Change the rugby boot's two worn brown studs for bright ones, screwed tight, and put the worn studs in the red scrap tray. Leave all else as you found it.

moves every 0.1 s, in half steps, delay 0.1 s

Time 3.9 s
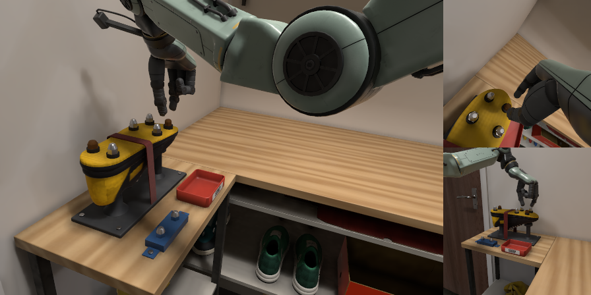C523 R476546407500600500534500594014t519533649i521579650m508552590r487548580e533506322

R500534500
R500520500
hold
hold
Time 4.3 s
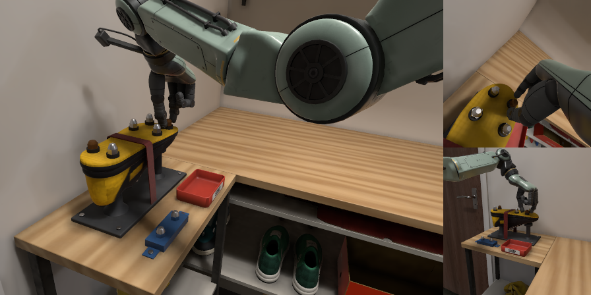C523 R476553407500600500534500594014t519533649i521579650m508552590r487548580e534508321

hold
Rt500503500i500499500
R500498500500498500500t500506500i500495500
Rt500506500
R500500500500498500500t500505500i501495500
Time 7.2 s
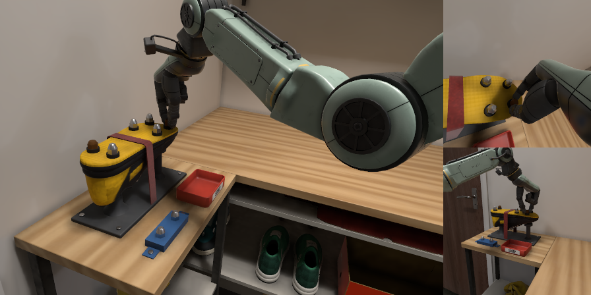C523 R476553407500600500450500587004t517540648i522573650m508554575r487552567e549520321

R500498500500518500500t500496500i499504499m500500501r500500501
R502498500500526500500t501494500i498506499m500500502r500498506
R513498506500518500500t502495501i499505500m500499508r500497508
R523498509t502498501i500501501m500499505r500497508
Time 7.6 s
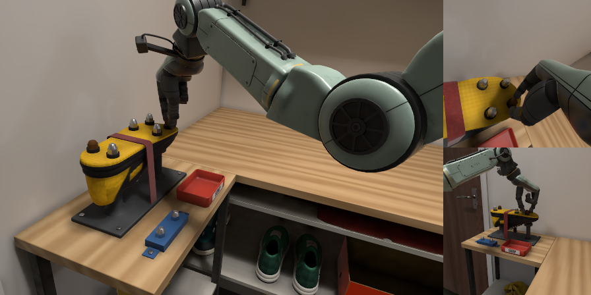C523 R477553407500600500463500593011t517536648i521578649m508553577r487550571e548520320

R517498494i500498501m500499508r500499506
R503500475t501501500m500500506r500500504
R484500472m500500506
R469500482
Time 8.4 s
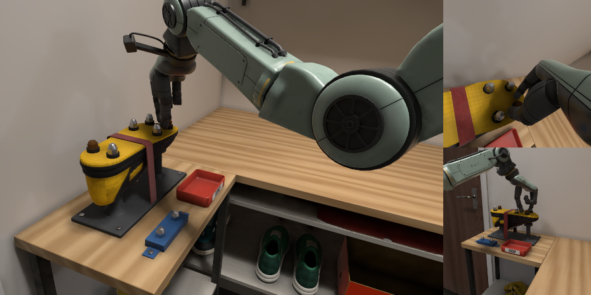C523 R473553406500600500463500593009t519536649i521576650m508552589r487548579e546519319

R518498528i500501500
R528500516
R535500501t496506499i500501500
R533502489t495508498
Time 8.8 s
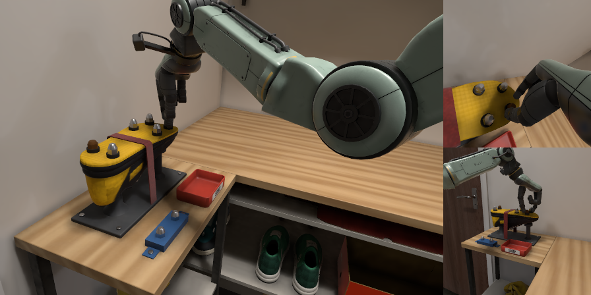C523 R476553410500600500463500593015t522530650i521576650m507552589r487548579e546517322

R517500477t497506499
R499500466t500501500
R480500470t501499500
R469502482
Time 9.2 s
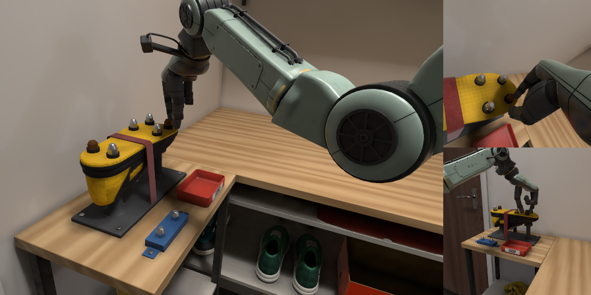C523 R480552406499600500463499593009t518537648i521578650m507552589r487548579e550522318

R465502497i501494499
R469504512i501492499
R483500525
R502498532i500499500
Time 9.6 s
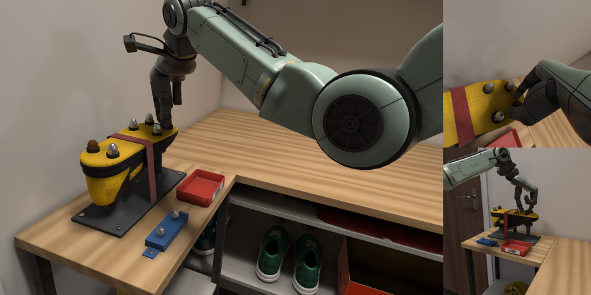C523 R472553406500600500463500593008t519536648i521576650m507552589r487548579e546519319

R520498530i499501500
R531500518t499501500
R535502501t495504499i500501500
R535502489t494507499i500501500
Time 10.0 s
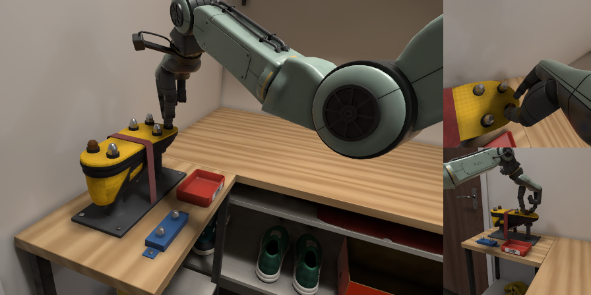C523 R476552410500600500463500593014t523530649i521576650m507552589r487548579e546517322

R519500477t496506499
R497500466t500501500
R480500470
R469502482
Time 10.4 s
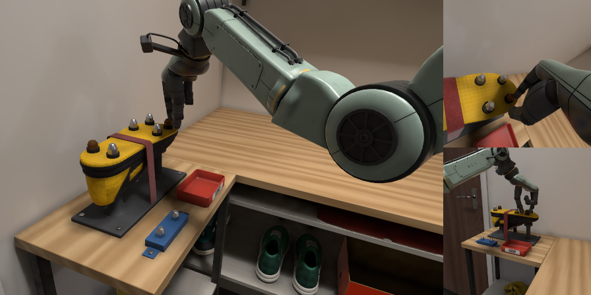C523 R479552406500600501464499593010t518537648i520580651m507552589r487548579e550522318

R463502497i501494499
R469502512i501492499
R485500526
R502498532i500499500
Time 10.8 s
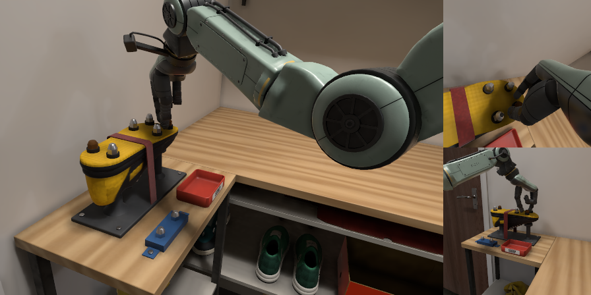C523 R473553406500600500463500593009t519536648i521576650m507552589r487548579e546518319

R518498528i500501500
R531500518
R535500501
R533502491t495508499
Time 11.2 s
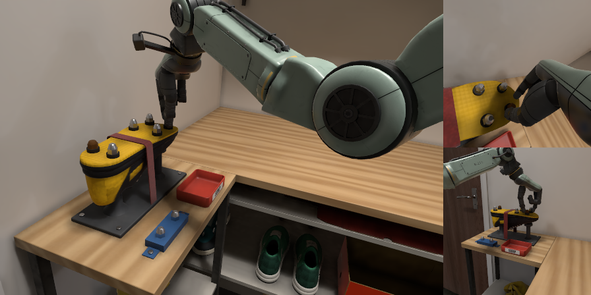C523 R476552410500600500463500593015t522530650i521576650m507552589r487548579e546517322

R519502493t497506499
R505502495t500501500
R497498496t501499500
hold
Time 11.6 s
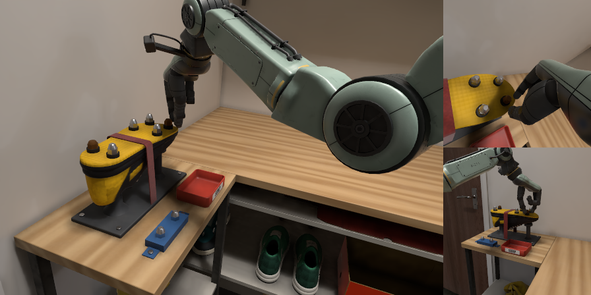C523 R480553409500600500463500593008t519537649i521576650m507552589r487548579e549520320

hold
Rt500499500
R499500492
R497500476
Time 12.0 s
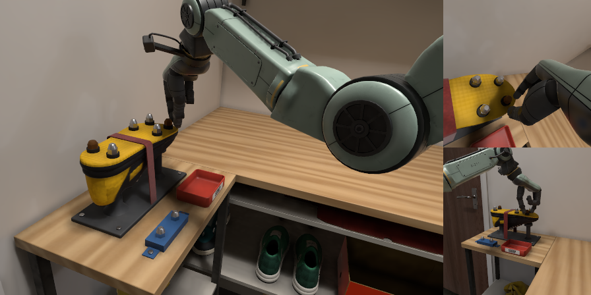C523 R480553409500600500463500593009t519536649i521576650m507552589r487548579e549520320

R490500471
R477500477
R466502489
R464502505i501492499
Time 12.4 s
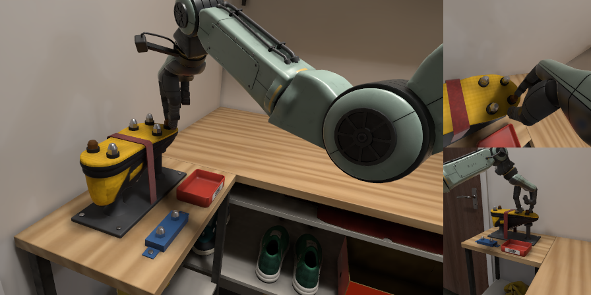C523 R477552405500600501464499593013t519535649i520583651m507552589r487548579e549521318

R476500519i501492498
R494498531i500498499
R513500533
R525498523i499502501
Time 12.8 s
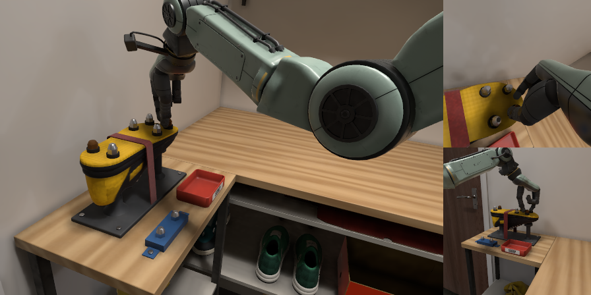C523 R473553408500600500463500593009t519535649i521575649m507552589r487548579e545517321

R534500510t497504499
R534502495t495507498
R526502482t496508499
R508500469t499503500
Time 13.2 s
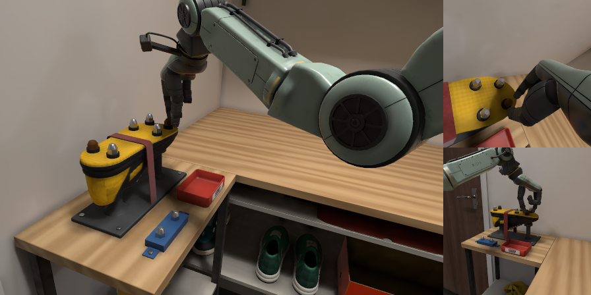C523 R479552409500600500463500593010t519535648i520577650m507552589r487548579e548519321

R489500467t501500501
R474500475t501498500
R466502490
R464502505i501492498
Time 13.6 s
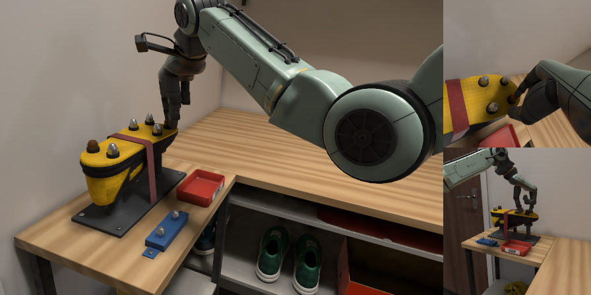C523 R477552405500600501464499593013t519536649i520583652m507552589r487548579e549521318

R476500517i501492498
R492498531i500497499
R511500533i500501500
R526498525
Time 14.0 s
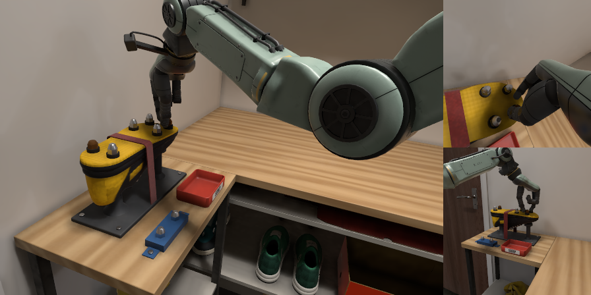C523 R473552409500600500463500593011t521533649i521575650m507552589r487548579e545517321

R534500510t497504499
R536502495t495508499
R526502482t496508499
R508500469t499503500
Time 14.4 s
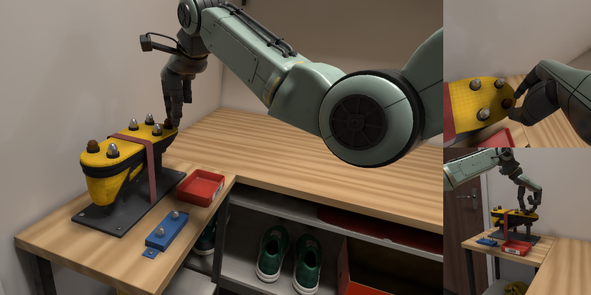C523 R479552410500600500464500593010t519535649i521576650m507552589r487548579e548519321

R489498467t501500500
R474500475t501498500
R466502490
R464502505i501493499
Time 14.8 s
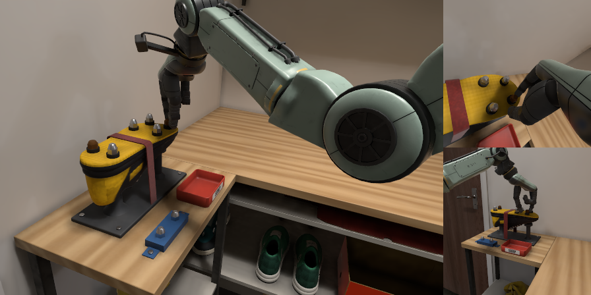C523 R477552405500600501464499593012t519536649i520583651m507552589r487548579e549521318

R476502517i501493499
R492498531i500497500
R513498533i499500500
R525498523
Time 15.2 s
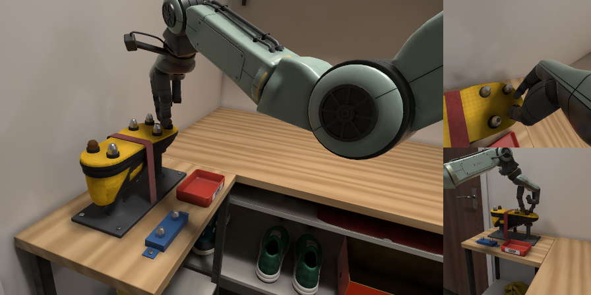C523 R473552409500600500463500593012t521533649i521576650m507552589r487548579e545517321

R534500510t497504499i500501500
R536502495t496508499
R526502482t497508499
R508500469t499503499
